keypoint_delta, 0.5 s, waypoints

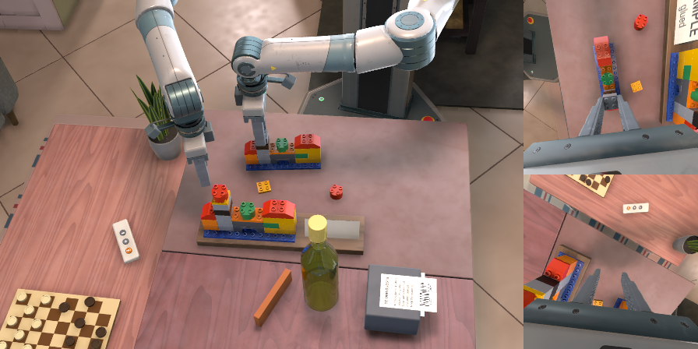R -262 1241 954, 0 100 0, -19 0 98, 50. L -120 1219 1043, 0 100 0, -5 0 -100, 31. Base. Camera 1323, -8 80 60, 100 10 0

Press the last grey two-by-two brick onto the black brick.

R500500500 L499502502502501531499501470 B500500500
